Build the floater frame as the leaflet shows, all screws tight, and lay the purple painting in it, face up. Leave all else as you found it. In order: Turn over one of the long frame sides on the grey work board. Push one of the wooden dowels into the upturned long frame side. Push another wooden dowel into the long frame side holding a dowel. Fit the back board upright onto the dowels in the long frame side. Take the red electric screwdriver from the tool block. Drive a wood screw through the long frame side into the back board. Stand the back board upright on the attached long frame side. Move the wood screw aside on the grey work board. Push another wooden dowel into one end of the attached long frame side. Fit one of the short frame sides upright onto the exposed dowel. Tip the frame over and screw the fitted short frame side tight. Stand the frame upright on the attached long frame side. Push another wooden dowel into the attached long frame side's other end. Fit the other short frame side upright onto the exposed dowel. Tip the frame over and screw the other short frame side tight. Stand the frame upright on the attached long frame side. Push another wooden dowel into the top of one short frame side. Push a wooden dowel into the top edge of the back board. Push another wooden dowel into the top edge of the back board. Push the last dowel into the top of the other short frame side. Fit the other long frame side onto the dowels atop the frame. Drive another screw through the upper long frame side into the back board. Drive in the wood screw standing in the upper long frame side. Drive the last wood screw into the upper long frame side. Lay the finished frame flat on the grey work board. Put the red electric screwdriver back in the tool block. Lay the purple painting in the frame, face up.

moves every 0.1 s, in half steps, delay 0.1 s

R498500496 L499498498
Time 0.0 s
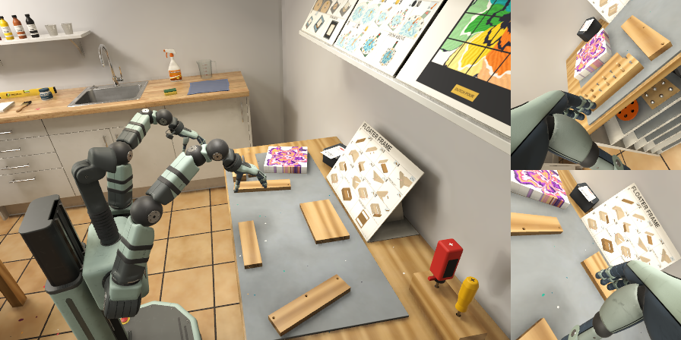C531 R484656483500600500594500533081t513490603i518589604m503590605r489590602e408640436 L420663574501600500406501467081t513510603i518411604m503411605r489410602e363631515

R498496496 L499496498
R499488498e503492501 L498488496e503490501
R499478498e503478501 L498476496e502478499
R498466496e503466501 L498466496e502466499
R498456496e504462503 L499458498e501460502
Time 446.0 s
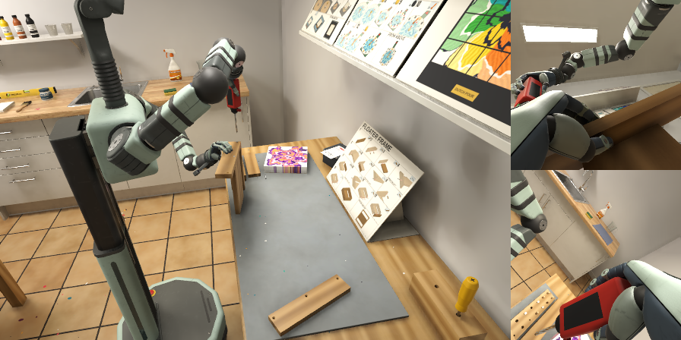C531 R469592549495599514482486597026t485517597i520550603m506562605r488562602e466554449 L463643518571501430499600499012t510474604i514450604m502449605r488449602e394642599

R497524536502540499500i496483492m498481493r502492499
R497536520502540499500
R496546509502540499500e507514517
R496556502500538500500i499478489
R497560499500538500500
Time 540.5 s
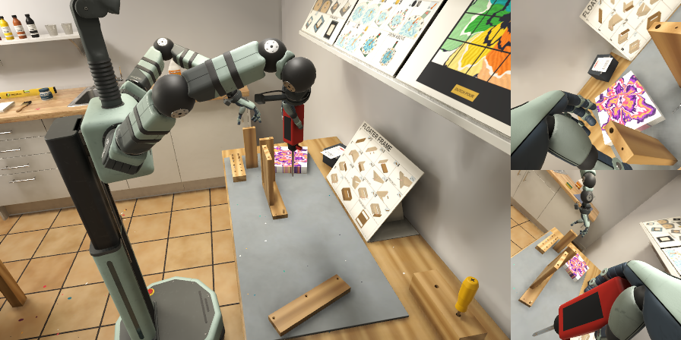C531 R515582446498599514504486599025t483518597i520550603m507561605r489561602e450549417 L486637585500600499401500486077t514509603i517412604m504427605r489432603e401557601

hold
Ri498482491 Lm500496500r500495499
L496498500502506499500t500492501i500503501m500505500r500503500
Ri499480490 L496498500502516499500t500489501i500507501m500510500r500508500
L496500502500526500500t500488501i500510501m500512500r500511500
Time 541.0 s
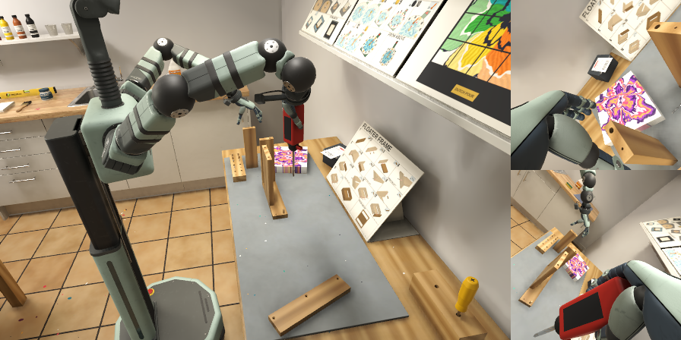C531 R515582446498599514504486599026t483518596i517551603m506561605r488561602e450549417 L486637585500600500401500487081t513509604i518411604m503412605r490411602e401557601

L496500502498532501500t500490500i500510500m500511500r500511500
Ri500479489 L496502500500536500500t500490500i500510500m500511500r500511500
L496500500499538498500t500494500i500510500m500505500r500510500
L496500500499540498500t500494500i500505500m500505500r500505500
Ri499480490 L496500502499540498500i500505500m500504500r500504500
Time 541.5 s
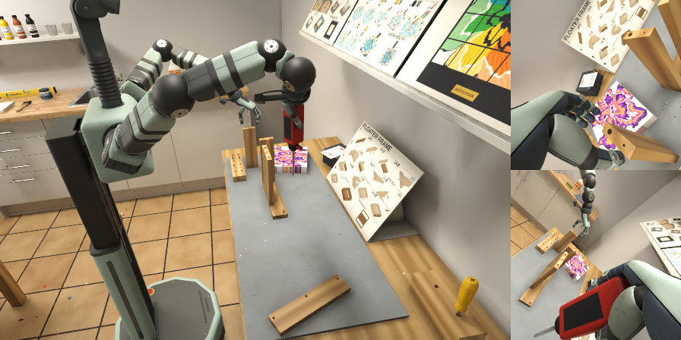C531 R515582446498599514504486599025t483518596i518551603m506561605r488561602e450549417 L485637585500600500401500516052t513493604i518427605m503429605r490428602e398559604

L496500500500538500500t500497500i500501500m500501500
L496500500500538500500t500492500i500504500m500502500
L496500500500538500500t499500500i500501500m500501500
L496502500500538500500t500496500i500503500m500503500
L496500500500538500500t500503500i500501500m500501500
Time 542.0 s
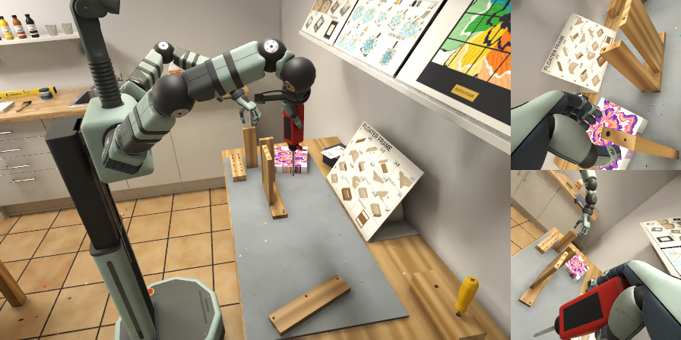C531 R515582446498599514504486599025t483518597i518551603m506561605r488561602e450549417 L485638585500600500413500549042t513486604i518432605m504432605r490432602e399561605

L496500500497538499500t500502500i499500500
L496500500497538499500i500499500m500499500
L496500500500538500500
L496500500500538500500
L496500500500538500500
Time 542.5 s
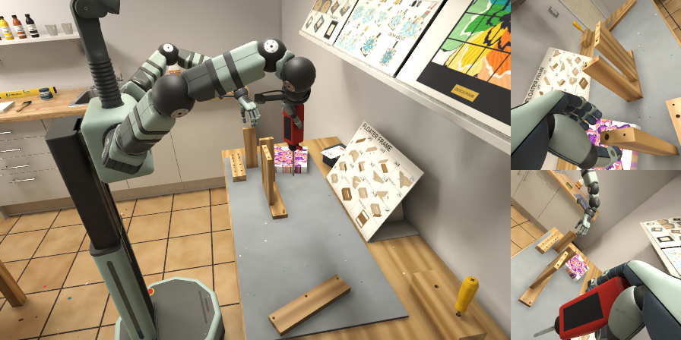C531 R515582446498599514504486599025t483518597i518551603m506561605r488561602e450549417 L485638585500600500435500576044t513489604i518432605m504433605r490432602e404563603

L496502500500538500500
L496500500500538500500
L496500500500538500500
L496500500499538498500
L496502500500534500500
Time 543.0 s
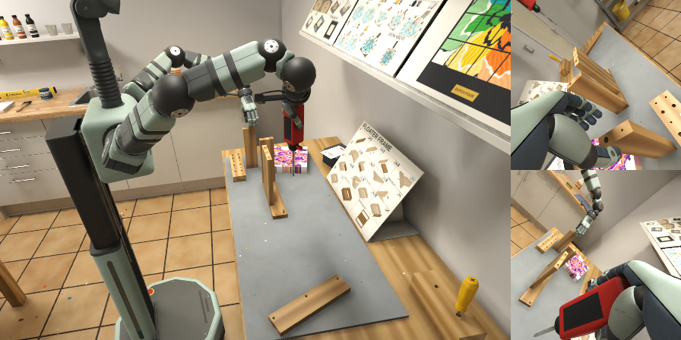C531 R515582446498599514504486599025t483518597i518551603m506561605r488561602e450549417 L485639585500600500465500594044t513489604i518432605m504432605r490432602e411565599

L496500502500528500500
L496500500500518500500
hold
hold
hold
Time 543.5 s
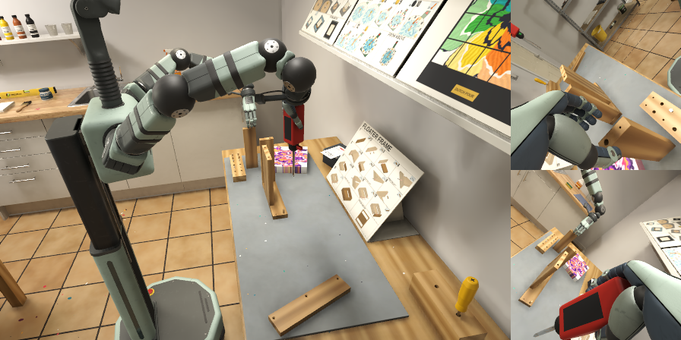C531 R515582446498599514504486599025t483518597i518551603m506561605r488561602e450549417 L485639585500600500486500599044t513489604i518432605m504432605r490432602e415567596

L494506501500500500500
L493516499500502500500
L492530498
L493540499
L493548499
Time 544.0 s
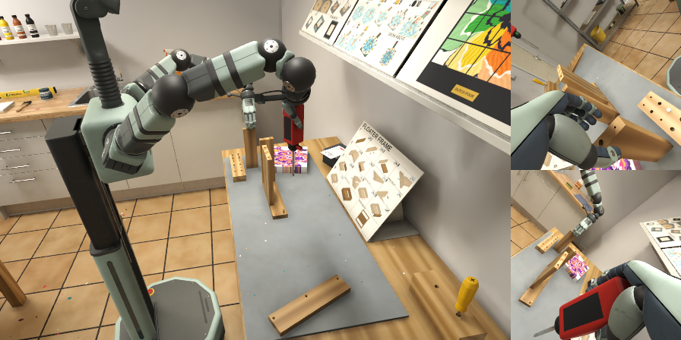C531 R515582446498599514504486599025t483518597i518551603m506561605r488561602e450549417 L484642584500600500487500599044t513489604i518432605m504432605r490432602e416568596

L496548500t500498500i500502500m500502500r500502500
L496540500t500495500i500505500m500505500r500505500
L496530500i500505500m500505500r500505500
L496516500t500495500i500505500m500505500r500505500
Lt500496500i500505500m500505500r500505500
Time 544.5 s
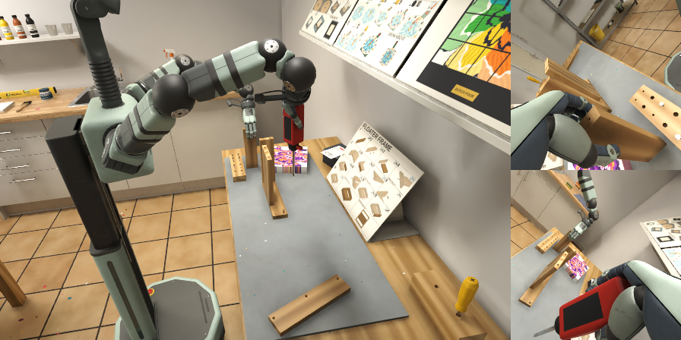C531 R515582446498599514504486599025t483518597i518551603m506561605r488561602e450549417 L483654584500600500487500599037t513486605i518436605m504436605r490436602e418574597

Lt500496500i500505500m500505500r500505500
Lt500496500i500505500m500505500r500505500
Lt500496500i500506500m500505500r500505500
Lt500496500i500505500m500505500r500505500
Lt500495500i500506500m500505500r500505500
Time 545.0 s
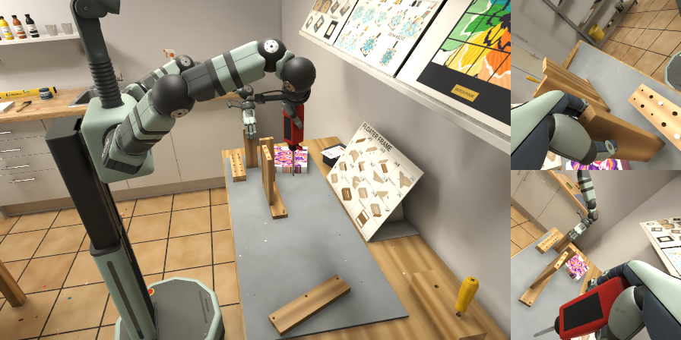C531 R515582446498599514504486599025t483518597i518551603m506561605r488561602e450549417 L483654584500600500487500599024t513480605i518443605m504443605r490443602e418574597

Lt500495500i500506500m500505500r500505500
Lt500495500i500506500m500505500r500505500
Lt499500500i500501500m500505500r500506500
Lt500494498i500503498m500501499r500506500
Lt501487496i500505497m500501498r500502499
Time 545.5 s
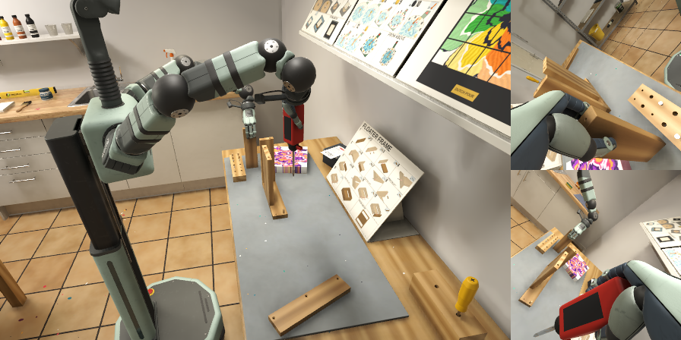C531 R515582446498599514504486599025t483518597i518551603m506561605r488561602e450549417 L483654584500600500487500599015t513477605i518450606m504450606r490450603e418574597

L498498501t501482494i499509497m500501498r500502499
L497488499t501484495m500502499r500502499
L496478500m500503499r500502499
L496470500t500486496
L496472500i500510496r501503499
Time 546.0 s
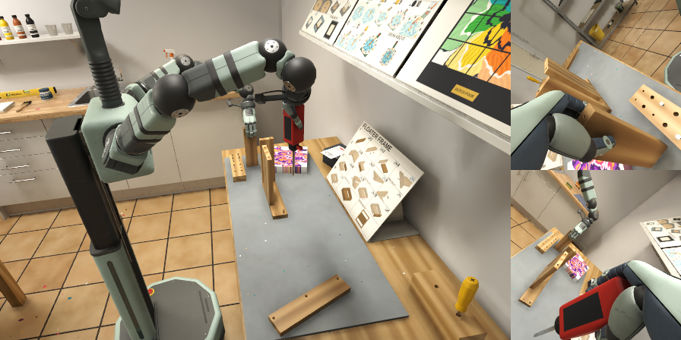C531 R515582446498599514504486599025t483518597i518551603m506561605r488561602e450549417 L484652584500600500487500599013t513475604i517449606m503449605r489451603e418573597

L497480499r501502499
hold
hold
hold
L488474499
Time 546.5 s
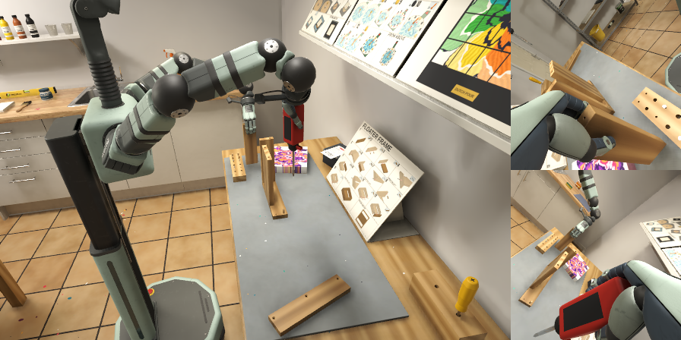C531 R515582446498599514504486599025t483518597i518551603m506561605r488561602e450549417 L484649584500600500487500599013t513476604i518449605m503450605r490451602e417571597

L481446499
L476420497500502500500
L475410491
L476408477500502500500
L482418458
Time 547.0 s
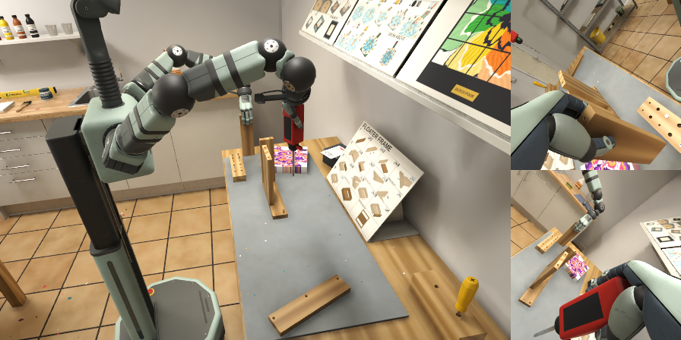C531 R515582446498599514504486599025t483518597i518551603m506561605r488561602e450549417 L480635584500600500488500599013t513476604i518449605m503450605r490451602e411562596

L492442434500502500500e489474488
L503466417500502500500
L507486408
L510494404499502498500
L510498404499504498500
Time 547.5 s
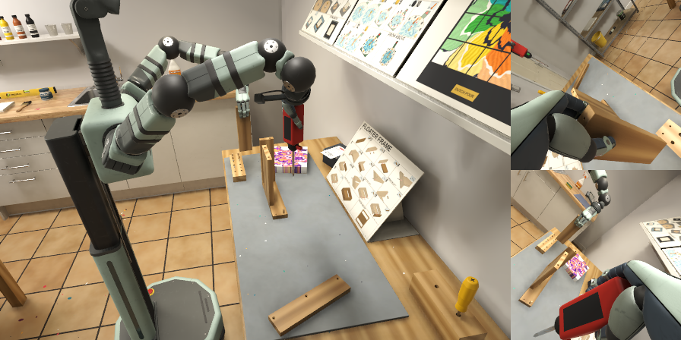C531 R515582446498599514504486599025t483518597i518551603m506561605r488561602e450549417 L479622566500600500489500599013t513476604i518450605m503450605r490451602e408554593

L510498404
L510498404
L511498406
L511498406499502498500
L511498406
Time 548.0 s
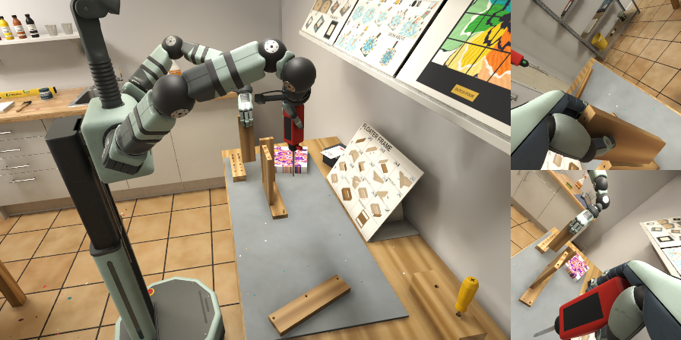C531 R515582446498599514504486599025t483518597i518551603m506561605r488561602e450549417 L482622541500600500491500600013t513476604i518450605m503450605r490451602e415553585

L509498407
L509498407500502500500
L510498404
L510496404499502498500
L511498406
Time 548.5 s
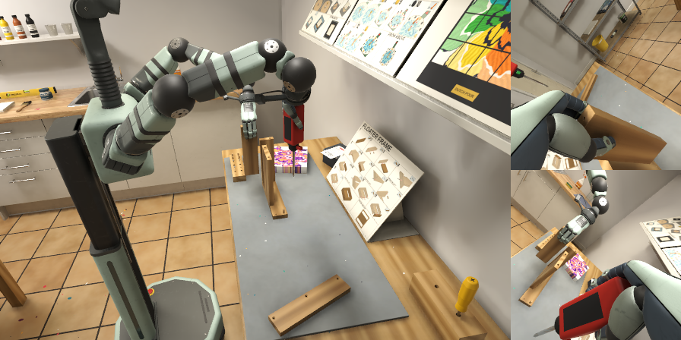C531 R515582446498599514504486599025t483518597i518551603m506561605r488561602e450549417 L486622515500600500493500600013t513476604i518450605m503450605r490451602e424554572

L511500407499502498500
L518506411
L527516420497502499500
L543534441
L556552465499502498500
